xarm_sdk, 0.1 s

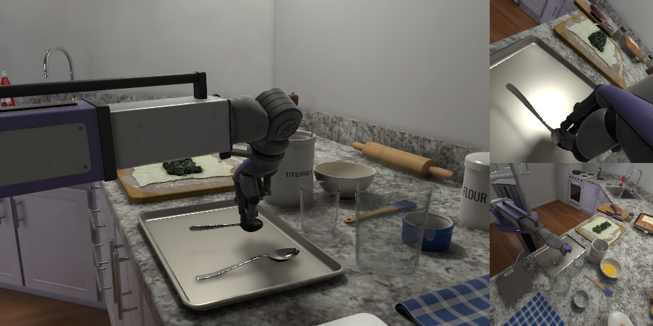R 375 553 47, 7 -7 -100, -65 75 -10, 0, tips 15 38 121, 24 50 120, 7 50 122, -8 29 66, -17 30 58. Camera 652 -182 366, -35 90 -26, 93 36 0
arm.set_servo_cartesian([375.2, 552.8, 46.9, -174.5, 0.4, -139.3])
arm.set_gripper_position(0)
arm.move_thumb(15.2, 38.2, 121.1)
arm.move_index(23.9, 50.2, 119.6)
arm.move_middle(6.9, 50.0, 122.0)
arm.move_ring(-7.6, 28.9, 66.1)
arm.move_little(-16.7, 30.5, 58.4)

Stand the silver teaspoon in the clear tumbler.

arm.set_servo_cartesian([386.4, 563.6, 80.4, -174.7, 5.9, -139.8])
arm.move_thumb(16.1, 49.9, 116.6)
arm.move_index(21.9, 45.0, 117.5)
arm.move_middle(5.9, 44.3, 119.0)
arm.move_ring(-8.2, 29.0, 63.9)
arm.move_little(-16.7, 30.5, 57.3)
